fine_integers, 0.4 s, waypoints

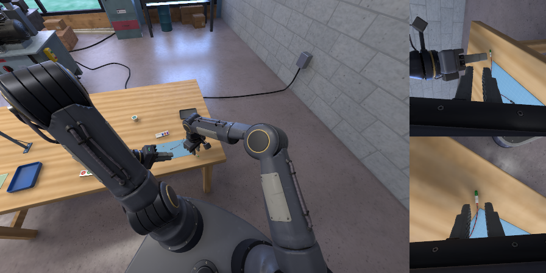R 393 257 845, 0 0 -100, -96 26 0, 20. L 267 320 941, 65 -54 -53, -40 34 -85, 13. Camera 39 35 1534, 54 26 -80, 43 -90 0
39302,25702,84505,19076,-24959,49,2043,26740,32032,94094,-10257,22083,-12241,1335

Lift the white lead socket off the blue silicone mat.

39498,25816,80994,18977,-25008,-65,2044,26744,32042,94092,-10256,22081,-12243,1336
